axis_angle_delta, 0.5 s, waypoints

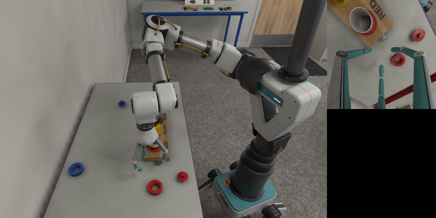R 552 -68 63, 0 0 -100, 0 100 0, 69, tips 0 -41 199, 35 20 199, -35 20 199. Base. Camera 667 403 745, -27 -71 -65, -94 35 0

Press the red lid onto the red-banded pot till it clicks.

position: 0.0 -0.1 0.0; gripper: 6.9; thumb: 0.0 0.0 0.0; index: 0.0 0.0 0.0; middle: 0.0 0.0 0.0
base: 0.0 5.8 0.0
